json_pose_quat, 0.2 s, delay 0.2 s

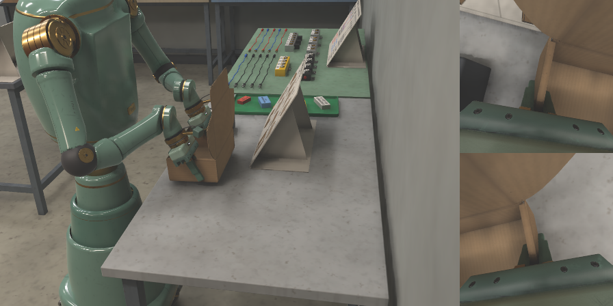R 399 -123 39, 47 0 -88, -2 -100 -1, 9. L 391 112 37, 47 -2 -88, -2 -100 1, 9. Base. Camera 793 -1443 805, -20 87 -45, 98 20 -4
{"right": {"position": [0.399, -0.123, 0.039], "rotation": [0.002, -0.970, 0.011, -0.242], "gripper": 0.009}, "left": {"position": [0.391, 0.112, 0.037], "rotation": [0.007, 0.971, -0.007, 0.240], "gripper": 0.009}, "base": [0.000, 0.000, 0.000]}

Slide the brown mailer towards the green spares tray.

{"right": {"position": [0.394, -0.122, 0.022], "rotation": [0.007, -0.971, 0.016, -0.238], "gripper": 0.000}, "left": {"position": [0.389, 0.106, 0.022], "rotation": [0.020, 0.970, -0.007, 0.243], "gripper": 0.000}}
